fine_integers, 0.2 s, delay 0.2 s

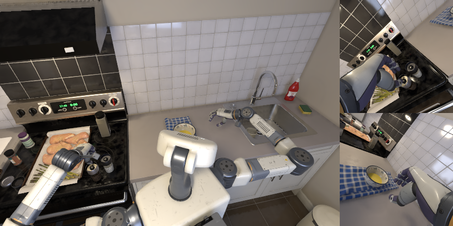R 432 -471 1112, 37 22 -90, 77 47 43, 40, tips 15 19 124, 21 75 126, 4 74 126, -12 74 122, -27 77 109. L 460 275 1153, 17 -6 -98, -93 33 -18, 24, tips 15 -28 124, 24 -66 125, 6 -67 125, -10 -40 67, -22 -39 60. Base. Camera -218 159 1878, 71 -34 -62, -45 -89 -2
43236,-47109,111209,14089,24997,5595,4004,1512,1927,12448,2123,7456,12564,430,7406,12556,-1202,7446,12196,-2739,7698,10908,46030,27478,115300,-17438,24782,-2172,2363,1515,-2773,12438,2378,-6590,12507,621,-6683,12487,-1000,-4021,6662,-2165,-3924,6001,0,0,0

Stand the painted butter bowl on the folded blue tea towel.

43160,-47306,111371,14140,25059,5599,3989,1504,1957,12444,2126,7448,12561,435,7429,12513,-1200,7452,12193,-2770,7653,10974,46064,27478,115293,-17437,24783,-2166,2358,1492,-2722,12420,2382,-6595,12505,622,-6689,12484,-1001,-4022,6669,-2145,-3925,6009,-9,-18,-2
